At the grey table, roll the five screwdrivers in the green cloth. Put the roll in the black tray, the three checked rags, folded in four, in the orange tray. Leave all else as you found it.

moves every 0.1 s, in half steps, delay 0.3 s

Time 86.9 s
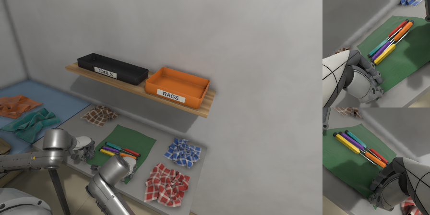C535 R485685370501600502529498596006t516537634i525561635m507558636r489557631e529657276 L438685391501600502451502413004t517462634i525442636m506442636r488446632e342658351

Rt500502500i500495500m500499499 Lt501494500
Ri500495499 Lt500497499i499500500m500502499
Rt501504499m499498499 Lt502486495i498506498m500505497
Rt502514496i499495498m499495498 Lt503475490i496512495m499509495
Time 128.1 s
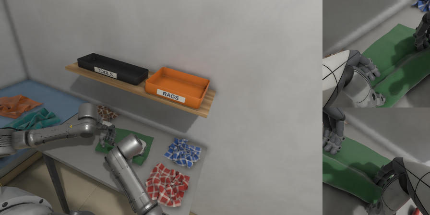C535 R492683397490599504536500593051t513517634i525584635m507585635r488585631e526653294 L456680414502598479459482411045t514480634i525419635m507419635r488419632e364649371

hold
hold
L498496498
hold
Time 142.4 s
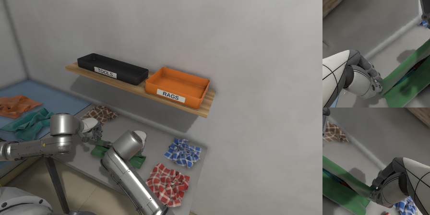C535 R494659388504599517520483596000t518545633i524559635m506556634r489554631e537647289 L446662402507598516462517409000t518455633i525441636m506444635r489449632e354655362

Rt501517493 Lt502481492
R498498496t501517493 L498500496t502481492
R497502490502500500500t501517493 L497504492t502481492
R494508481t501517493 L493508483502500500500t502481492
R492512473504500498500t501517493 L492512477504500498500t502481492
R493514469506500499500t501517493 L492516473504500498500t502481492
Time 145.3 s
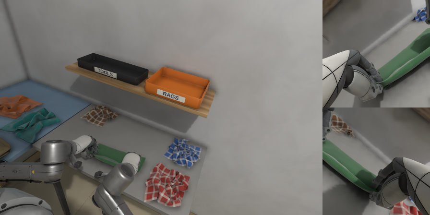C535 R491677374506596526520473594032t515529634i525577637m506577636r488576634e532656267 L443677391510596525463527411030t515471635i525424637m507426636r489424634e344660349

R498498498500500500500r500507499
Li500499500
hold
hold
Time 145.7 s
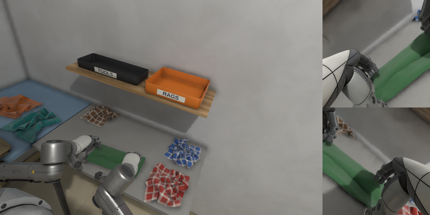C535 R490677374506596527519472594071t512508634i525595636m506594635r488594632e532656266 L443677391510596525463527411071t512493634i525405635m506405636r488405632e344660349

hold
hold
hold
hold
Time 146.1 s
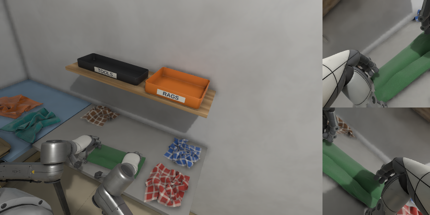C535 R490677374506596527520473594071t512507634i525595636m506595635r488595631e532656266 L443677391510596525463527411072t511493634i525405635m506405636r488405632e344660349

R498496498 L498496496
R499492494 L497490494
R497486492 L497486492
R495482490 L495482490
R496482496498500502500e507492513 L499482494498500500500
R498484504496500504500 L502484500494498499500
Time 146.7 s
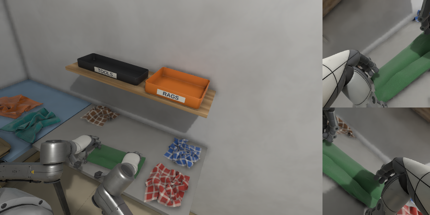C535 R490676374506596527520473594071t512507634i525595636m506595635r488595631e532656266 L443676391510596525463527411072t511493634i525405635m506405636r488405632e344660349

R501488516492500503500 L505488508490498501500
R502490524490500505500 L509490513488498501500
R502490528487500507500 L511490515486496501500
R502490528487502507500 L511492515486496501500
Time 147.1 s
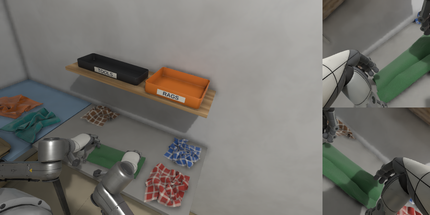C535 R490673374504597525520475595071t511507634i525595636m506595635r488595631e533654270 L443673390510597522463525410072t511493634i525405635m506405636r488405632e346660350

R502490528487502507500 L509490515486496501500
R502490526487500507500 L511490515486496501500
R502492526488500505500 L511492515488496501500
R502490526490500505500 L511492515488498501500
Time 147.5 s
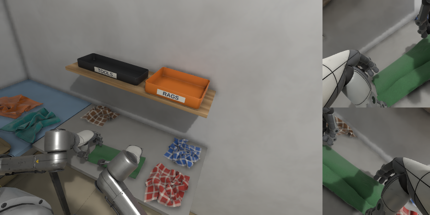C535 R490672380500599516522484596071t512507634i525595636m506595635r488595631e534652279 L445672393509599513465515408072t511493634i525405635m506405636r488405632e352660353

R500492522492500505500 L507492511490498501500e518490522
R499492514494500503500 L505492508492498501500
R499494506496500502500
hold
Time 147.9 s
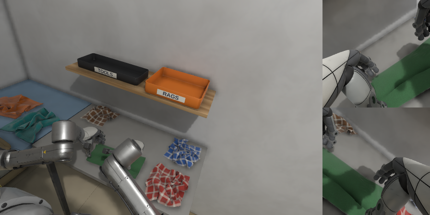C535 R491671385495600507522494597071t512507634i525595636m506595635r488595631e534650287 L448671396508600503467506406072t511493634i525405635m506405636r488405632e356658357

hold
hold
R500502504504502498500 L502500504504500498500
R497506508508502497500 L503504510508500497500
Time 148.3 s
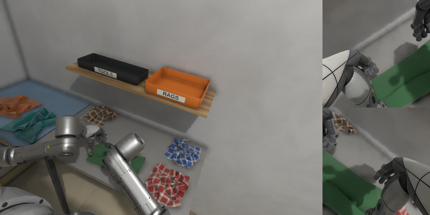C535 R491670386494600505522497597071t512507634i525595636m506595635r488595631e534649289 L448670397507600501468503405072t511493634i525405635m506405636r488405632e357658358

R495510512512502495500 L507508515512498495500
R495514514516504495500 L509510517516498495500
R495516516518504496500 L510510519518498496500
R495516516521504494500e485514485 L510510519520500496500
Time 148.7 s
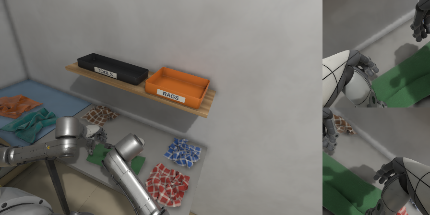C535 R490671388495600508523493597071t512507634i525595636m506595635r488595631e533651288 L449671399508600505468507406072t511493634i525405635m506405636r488405632e357658357

R497516516521504494500e485514485 L510510519519500494500
R495516516519504494500 L508512519519498494500
R495516510516502495500 L507512511516498495500
R496516504512502497500 L504512500512500497500
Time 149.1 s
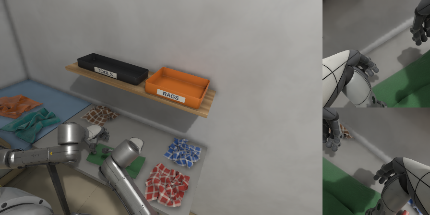C535 R490674392500598521525479595071t512507634i525595636m506595635r488595631e529654285 L451673403511598518469520407072t511493634i525405635m506405636r488405632e355658356

R497514494 L499510488
R495514488 L494512479
R494512481 L490512475
R494510477 L490514473
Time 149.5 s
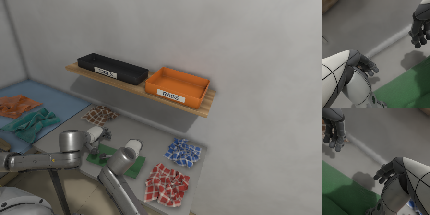C535 R489678394503595531526469592071t512507634i525595636m506595635r488595631e526657281 L453676406514595527471530409072t511493634i525405635m506405636r488405632e354660354

R492508475 L490514471
R492506473 L492512471e489504487
R492502471 L492508471
R491500469 L490506471
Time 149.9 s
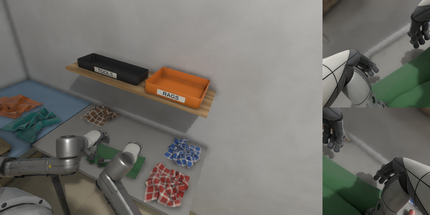C535 R488680391503595531526469592071t512507634i525595636m506595635r488595631e525658277 L451679401514595527471530409072t511493634i525405635m506405636r488405632e352662349

R489498469 L490504471
R489498469e504502480 L490502471
R491498469 L491500469
R493496469 L490498471
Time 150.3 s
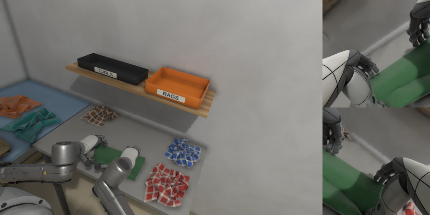C535 R486681385503595531526469592071t512507634i525595636m506595635r488595631e524659272 L450680395514595527471530409072t512493634i525405635m506405636r488405632e350663346

R492494475 L494496477
R494496481 L495496486
L497498492
hold
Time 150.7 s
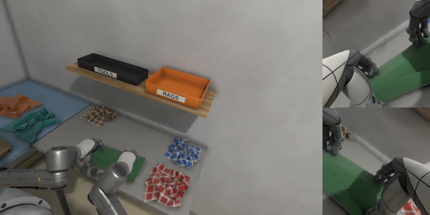C535 R485680379503595531526469591071t512507634i525595636m506595635r488595631e525660268 L448681389514595527471530409072t511493634i525405635m506405636r488405632e348664342

hold
R498498498
hold
hold
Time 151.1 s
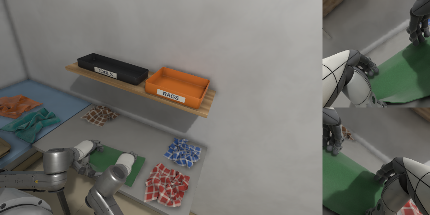C535 R484680377503595531526469592071t512507634i525595636m506595635r488595631e524660267 L447681388514595527471530409072t511493634i525405635m506405636r488405632e348664342

R500490500t499496500i500503500m500503500r500503500 L498490496t500503500i500497500m500497500r500497500
R500482500t499493500i500507500m500507500r500507500 L498480496t499506500i500494500m500494500r500493500e503498510
R500472498t499492500i500508500m500508500r500508500 L497470494t499509500i500491500m500491500r500490500e505496512
R500468498m500506500 L497466492t499508500i500492500m500492500r500492500
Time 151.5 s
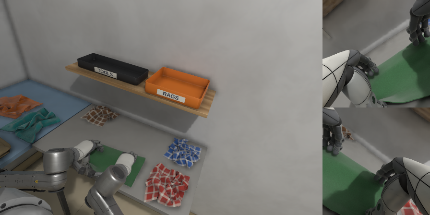C535 R484680377503595531526469592072t511507634i525595636m506595635r488596631e524660267 L447680388514595527471530409073t511493634i525405635m506405636r488405632e348664342

R502472504498498500500 L498470496498500500500
R503480512494498501500 L503478506494500501500
R506490521488498503500 L508490519488500503500
R510498529486498505500 L510498527486500505500
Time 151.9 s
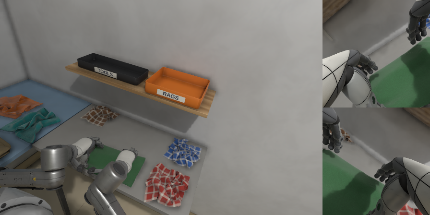C535 R484674378503595531526470592088t510499634i525603636m506603635r488604632e526659270 L447674387514595527471530409092t510503634i525395635m506395636r488394632e350664344

R511500531484498505500 L509504531484500505500
R512502529484498505500e518480548 L511502531484500505500
R512502529484496505500 L511502531484500505500
R512502529486496505500 L511502531486500505500e523486532
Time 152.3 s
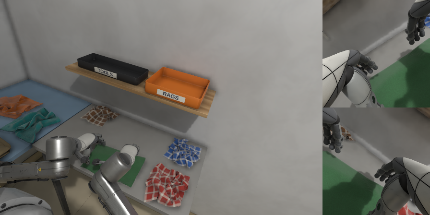C535 R486674383499598521525480595089t510499634i525603636m506604635r488604631e528657278 L449674392512598517470520407093t510504634i525394635m506395636r488394632e354663348

R511500531486498505500 L511502531486500503500e521484532
R509502531486498505500 L510502529486500503500
R508506525488498503500 L508506525488500503500
R505510516490498503500 L507510517490500503500
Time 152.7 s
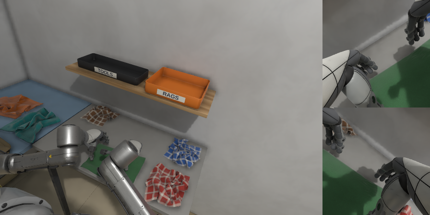C535 R489675390495600508523493597089t510499634i525603636m506604635r488604631e530652287 L452675399508600504469507405093t510504634i525394635m506395636r488394632e359660354

R503514506 L503514508
R500518500 L500520500
R498520498 L498522498
R498522498 L498522498
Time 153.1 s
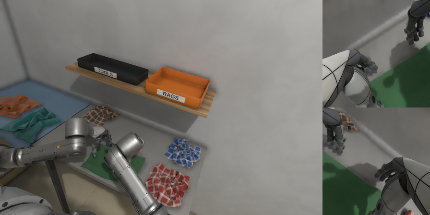C535 R490677393493600502522500597089t510499634i525603636m506604635r488604631e531650293 L453677402506600498469500405093t510504634i525394635m506395636r488394632e362659357

R500522498 L500522500
R500520498 L498522498
R498516498 L498516498
R498512498 L498510498
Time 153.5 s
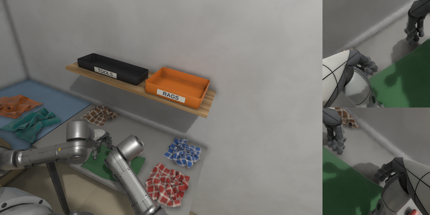C535 R490682392493600502522499597089t510499634i525603636m506604635r488604631e530652291 L453682402506600498469500405093t510504634i525394635m506395636r488394632e361660355

R498506498 L500504500
hold
hold
hold
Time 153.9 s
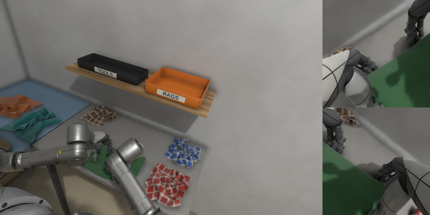C535 R490685392493600502522499597089t510499634i525603636m506604635r488604631e529653290 L453685402506600498469500405093t510504634i525394635m506395635r488394632e360660354

hold
Rt500503500i500497500m500497500r500497500 Lt501496500i500503500m500503500r500503500
Rt501506500i500494500m500493500r500493500 Lt501492500i500507500m500507500r500506500
Rt501509500i500491500m500490500r500491500 Lt502490500i500510500m500510500r500509500
Rt502510500i500490500m500489500r500490500 Lt502490500i500510500m500511500r500510500
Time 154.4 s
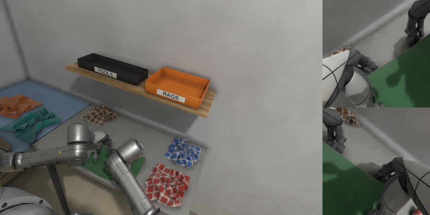C535 R490685392493600502522499597089t510499634i525603636m506604635r488604631e529653290 L453685402506600498469500405093t510503634i525394635m506395635r488394632e360660354

Rt502510500i500490500m500489500r500490500 Lt502489500i500510500m500511500r500511500
Rt502510500i500489500m500489500r500489500 Lt502490501i500511500m500511500r500511500
Rt501508500i500496500m500495500r500495500 Lt500495500i499502500m500501500r500506500
Rt500503500i500495500m500496500r500496500 Lt501488499i499506499m500503499r500505500
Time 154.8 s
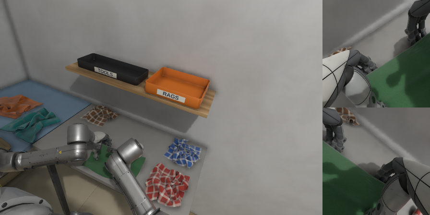C535 R490685392493600502522499597067t512509634i525592636m506592635r488592631e529653290 L453685402506600498469500405070t512492634i525406636m506406635r488405632e360660354

Rt500503500 Lt501480497i499510499m500505499r500503500
Rr500496500 Lt501480497i499512499r500503500
Rt501512498i499492499m500496499r500494500 Lt501480497i499513499m500506499r500503500
Rt501519497i499489498m500493499r500494500 Lt500487498i500510499m500507500r500505500
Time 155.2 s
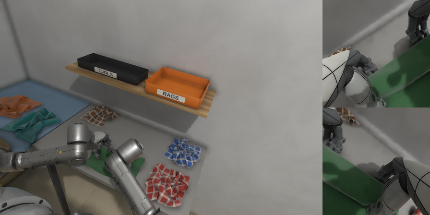C535 R490685392493600502522499597052t513516634i525586636m506584635r488584632e529653290 L453685402506600498469500405056t513484634i525411635m506412635r489414632e360660354

Rt501516497r500495500 Lt499495500i500507500r500507500
Rt500507499m500496500r500495500 Lt499498500i500505500r500507500
Rt499500500i500497500m500497500r500495500 Lt499499500m500503500r500506500
Rt499498501r500495500 Lt499499500
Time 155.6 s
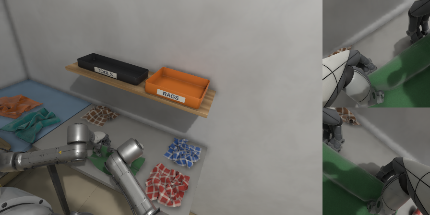C535 R490685392493600502522499597030t515531632i524576634m506577634r488577632e529653290 L453685402506600498469500405035t515471633i525420635m507420635r489420632e360660354

Rt499497501i500499500 Lt499500500
Rt499498501r500497500 Li500502500r500502500
Rt499498501i500500501
Rm500500501 Lt500501500
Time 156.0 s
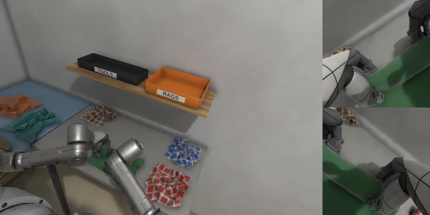C535 R490685392493600502522499597029t515529633i525574635m506574634r488572632e529653290 L453685402506600498469500405034t515472633i524422635m507422635r489426632e360660354

Rr500499500
Ri500499500m500498501r500498500
Ri500498500m500498500
Rt500501500
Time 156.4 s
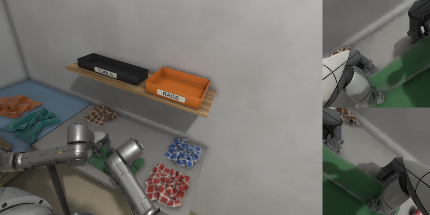C535 R490685392493600502522499597032t515527634i525575636m506574635r488570632e529653290 L453685402506600498469500405035t515474634i524422635m507423635r489427632e360660354

Rm500499500r500499500
Rr500499500
Rm500499500
Rt500501500i500498500r500499500
